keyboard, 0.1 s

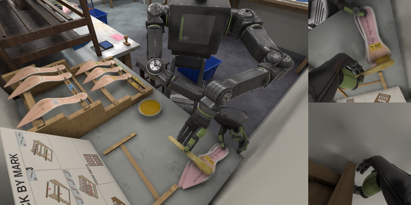R 299 569 265, -25 21 -95, 96 -7 -27, 40, tips 14 19 124, 23 74 126, 6 75 125, -10 40 66, -22 39 60. L 110 510 233, -59 37 -72, -13 -92 -37, 3, tips 14 -41 122, 22 -58 126, 4 -62 125, -14 -62 123, -28 -65 110. Base. Camera 1387, -1 75 67, 100 1 0

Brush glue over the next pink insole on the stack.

R> x1 L> a9 f1 w11 k1 l1 x3
